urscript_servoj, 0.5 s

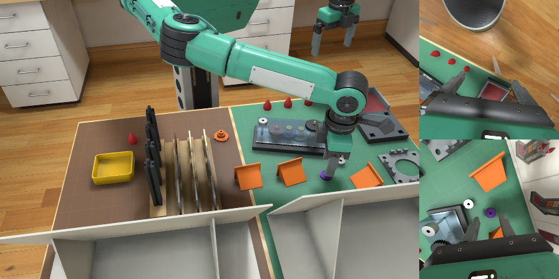R joints 92 3 -103 49 -80 81 -10, 750 -11 43, 0 0 -100, 82 -58 0, 44. L joints 91 54 -80 127 97 -98 73, 451 218 153, 0 0 -100, 0 100 0, 110. Torso joints 521. Camera 1158 -494 673, -67 29 -68, 43 90 -5
servoj([1.5993, 0.0585, -1.8048, 0.8487, -1.3955, 1.4151, -0.1799]) # right
rq_move(152) # right
servoj([1.5901, 0.9408, -1.4035, 2.2082, 1.6880, -1.7107, 1.2774]) # left
rq_move(0) # left
set_torso([0.521])

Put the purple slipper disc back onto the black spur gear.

servoj([1.5689, 0.0453, -1.8135, 0.8141, -1.4099, 1.3888, -0.1991]) # right
